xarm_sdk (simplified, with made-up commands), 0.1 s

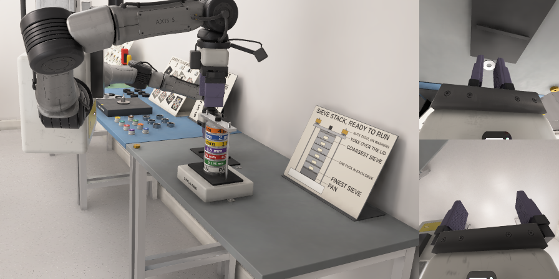R 386 -470 483, 0 0 -100, 0 -100 0, 94. L 528 594 64, 0 0 -100, -93 -36 -1, 22. Base. Camera 245 -1536 721, 13 95 -30, 99 -12 5
right.set_servo_cartesian([385.8, -470.0, 483.1, -180.0, 0.0, 0.0])
right.set_gripper_position(850)
left.set_servo_cartesian([527.8, 594.3, 64.5, -179.7, 0.0, -68.8])
left.set_gripper_position(199)
base.move(0.0, 0.0, 0.0)

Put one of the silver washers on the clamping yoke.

right.set_servo_cartesian([385.9, -470.2, 483.1, -180.0, 0.0, 0.0])
left.set_servo_cartesian([524.3, 568.5, 109.5, -180.2, -0.1, -65.3])
left.set_gripper_position(105)
